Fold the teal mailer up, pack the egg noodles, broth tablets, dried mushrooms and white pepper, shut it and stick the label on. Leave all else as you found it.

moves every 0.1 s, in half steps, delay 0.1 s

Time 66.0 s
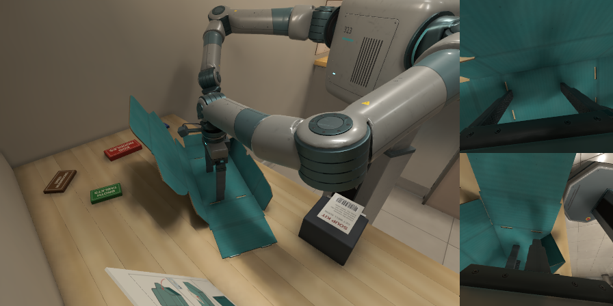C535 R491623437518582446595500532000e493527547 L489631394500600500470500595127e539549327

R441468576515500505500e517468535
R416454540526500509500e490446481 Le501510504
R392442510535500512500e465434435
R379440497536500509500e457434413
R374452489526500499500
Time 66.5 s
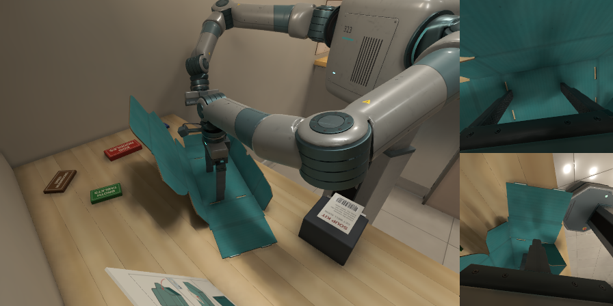C535 R475615446514590459595499532000e492518546 L489631394500600500470500595127e539549327

R373468487514500487500
R375486485501502475500
R381500482492502469500
R396516477488504468500
R413530472487504472500
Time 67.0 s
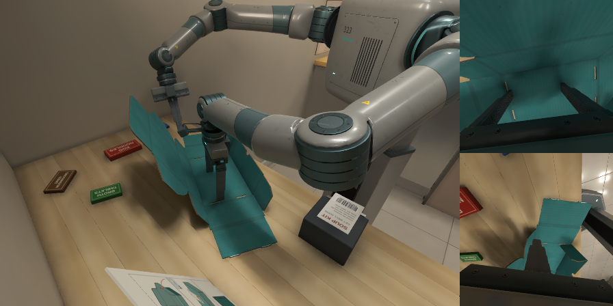C535 R450612444528588462594484531000e485524530 L489631394500600500470500595127e539549326

R456556464490502480500
R500580455
R539576468494502501500
R561550490492502510500e513514546
R575516508487502519500
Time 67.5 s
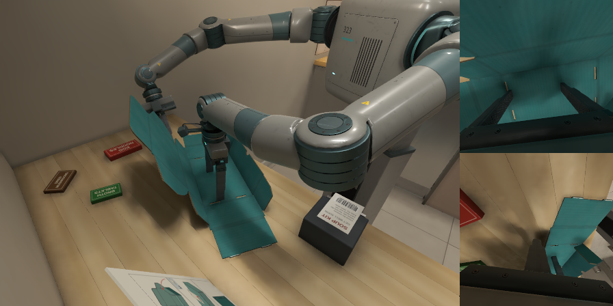C535 R449624438534583457593479531000e484535522 L489631394500600500470500595127e539549327

R582492515484502523500
R588482502479502528500
R586478484475500531500
R580478460472500534500
R571482444468498535500
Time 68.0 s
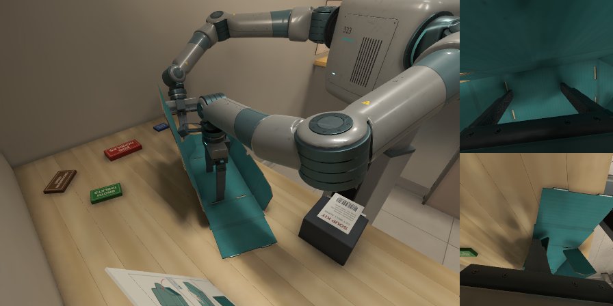C535 R464623437517582445595501531000e490531541 L489631394500600500470500595127e539549326

R554490431466496535500
R538498423466496535500e502518502
R520508423469494530500e495528485
R506514426472494524500e490540471
R499514443479496516500e494540477
